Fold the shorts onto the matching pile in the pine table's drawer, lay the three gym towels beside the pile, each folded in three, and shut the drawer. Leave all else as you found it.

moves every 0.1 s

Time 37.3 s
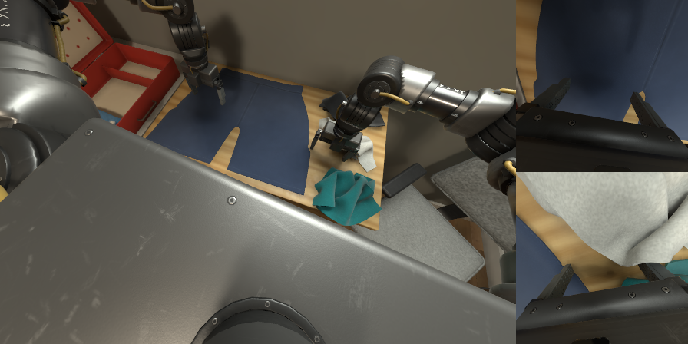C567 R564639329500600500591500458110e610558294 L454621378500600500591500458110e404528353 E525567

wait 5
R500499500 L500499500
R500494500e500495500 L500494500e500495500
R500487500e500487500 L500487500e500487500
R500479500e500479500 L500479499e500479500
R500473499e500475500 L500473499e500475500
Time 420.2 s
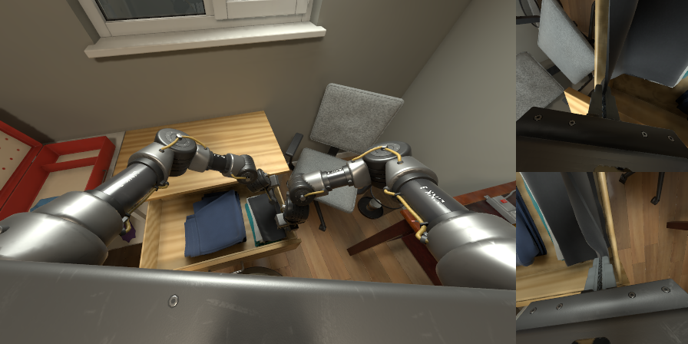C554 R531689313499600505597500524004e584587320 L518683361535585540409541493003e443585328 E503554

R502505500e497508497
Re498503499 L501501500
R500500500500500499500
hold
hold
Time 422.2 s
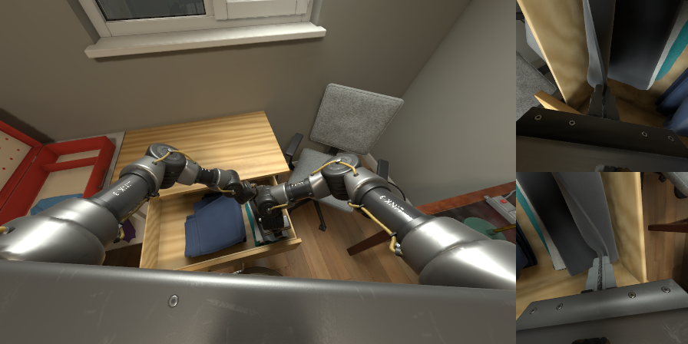C554 R522697311519597512595478522004e559596317 L504696358534583544409540495003e433594324 E503554

R493505499501500496500 L490510497501500501500
R493506499501500496500 L490510497
R493506498501500497500 L490510497501500501500e492509494
R493506498502500497500 L490510497e490511493
R493505499502500497500 L490510497501500501500e491510493
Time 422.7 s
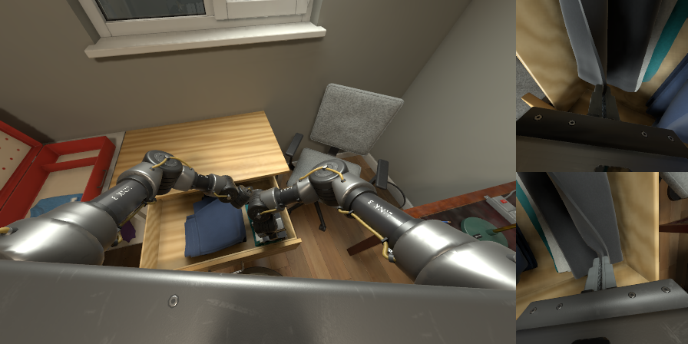C554 R519700310525596514594473521004e550599314 L499701357533583545408539495003e429598322 E503554

R492506498502500496500 L489510497
R493506498501501496500 L490509498
R494505498501501497500 L492508497500500501500
R496503499501500498500 L494506497
R498502499 L497503499
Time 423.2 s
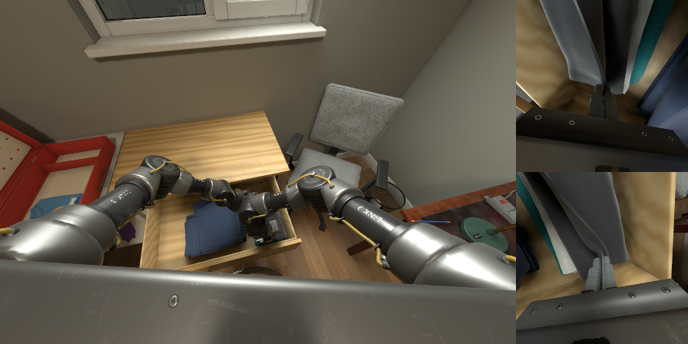C554 R516703310530594515592468520004e543601310 L495705355531583546407538495003e427601320 E503554

hold
hold
hold
R498499500500500500516 L498499499500500500523
R496499499 L496498499
R495499499 L495498499
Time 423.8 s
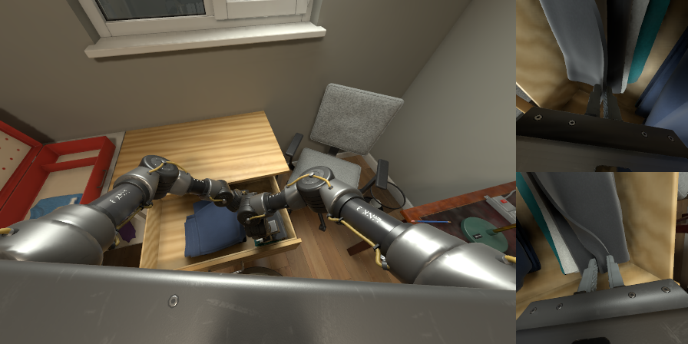C554 R515703310530594515592468520020e542601310 L494705355531583546407538495015e426601320 E503554

R495499499 L495499499
R496498499 L496499499
R497498499 L497498499
R498496499500500501500 L498496499
R497494499499499503500 L497494499
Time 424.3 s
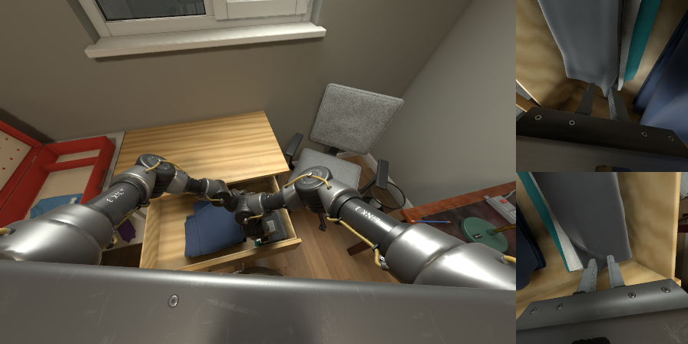C554 R513702309529594515593468520020e540601310 L492704355531583546407538495026e424600320 E503554

R497491499499498506500 L495490499
R496488499499497507500 L494487499
R496486499499496508500 L494486498
R496486499499496508500 L494486498
R498486500500497507500 L494486498
